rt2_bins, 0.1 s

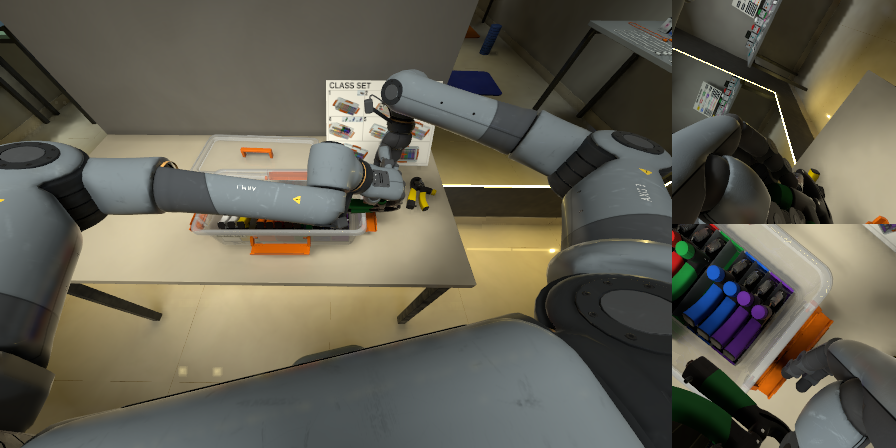R 504 -220 218, -80 22 -56, 56 -3 -83, 96, tips 17 -7 124, 29 106 123, 6 105 125, -13 40 65. L 447 -197 230, 39 -17 -91, 16 98 -12, 15, tips 16 -30 123, 25 -62 124, 6 -61 125, -14 -42 57. Base. Camera 121 -14 661, 55 -11 -83, -20 -98 0

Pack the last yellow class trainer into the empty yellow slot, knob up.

0 132 118 123 132 116 144 0 128 128 128 128 128 128 128 128 128 128 128 128 140 137 128 129 135 150 255 128 128 128 128 128 128 128 128 128 128 128 128 128 128 128
